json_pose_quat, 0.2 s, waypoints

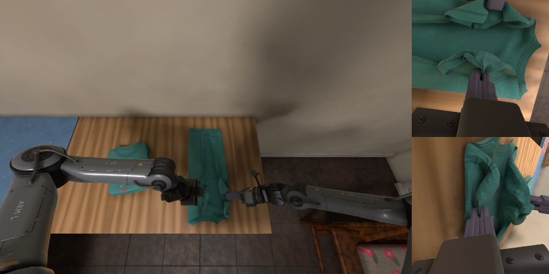R 272 -108 37, 0 82 -57, -26 55 79, 3. L 277 31 88, 0 -32 -95, -100 0 0, 3. Base. Head 0 66. Camera 220 0 816, 41 0 -91, 0 -100 0
{"right": {"position": [0.272, -0.108, 0.037], "rotation": [0.062, -0.116, 0.878, 0.460], "gripper": 0.003}, "left": {"position": [0.277, 0.031, 0.088], "rotation": [0.115, 0.697, -0.698, 0.117], "gripper": 0.003}, "base": [0.000, 0.000, 0.000], "head": [0.000, 1.150]}

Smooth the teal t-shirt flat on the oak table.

{"right": {"rotation": [0.061, -0.116, 0.878, 0.461], "gripper": 0.002}, "left": {"position": [0.276, 0.017, 0.081], "rotation": [0.091, 0.701, -0.701, 0.093], "gripper": 0.002}}
